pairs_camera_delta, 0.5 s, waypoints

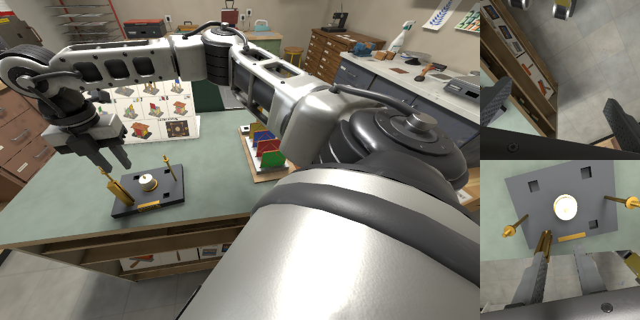R -300 13 389, 0 68 73, 96 -20 19, 33. L -247 167 61, 0 68 73, -60 58 -55, 110. Base. Head -53 47. Camera 459, 0 -69 -73

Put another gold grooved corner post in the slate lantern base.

R: position x=+140 y=-100 z=+86 rotation rx=-0.4 ry=+1.4 rz=+1.3 | L: position x=+0 y=+0 z=+0 | base forward=+0 left=+0 turn_left=+0.0 | head pan=+0.1 tilt=+0.0
